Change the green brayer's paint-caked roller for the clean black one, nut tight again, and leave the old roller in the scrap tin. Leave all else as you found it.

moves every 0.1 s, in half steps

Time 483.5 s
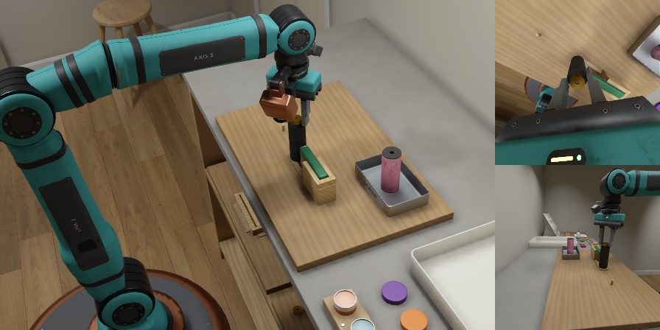C541 R508720545500600500594500466035

R498498501500368500500
R498498500500368498500
R498498500500368498500
R498498499500368500500
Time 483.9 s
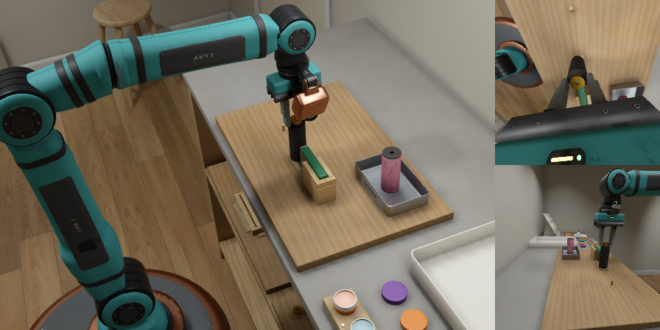C541 R508720545500600500589500546035

R498498499500368500500
R498498499500368500500
R497498500502368499500
R497498499502368499500
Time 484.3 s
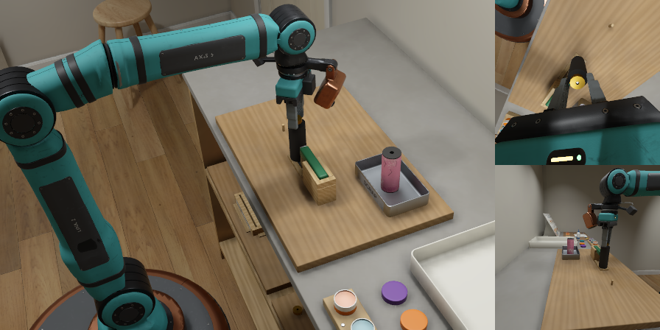C541 R508720545500600500525500597035

R498498499500368500500
R498498498500368500500
R498496500500368500500
R498498499500368500500
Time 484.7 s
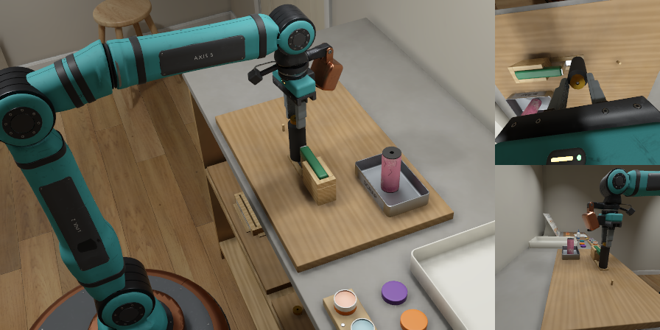C541 R508720545500600500446500584035

R498498499500368500500
R499498499500368500500
R499498498500368500500
R497498499500368500500
